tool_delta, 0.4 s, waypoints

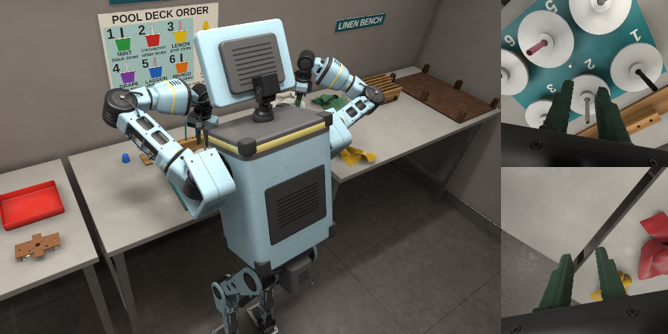R 283 821 1432, 0 100 1, 13 -1 99, 26. L -114 872 1173, 1 100 1, -96 1 29, 26. Base. Camera 1086, 5 64 76, 100 -9 0

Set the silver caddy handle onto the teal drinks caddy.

R501500502501500499500 L478600480500501491528 B500500500
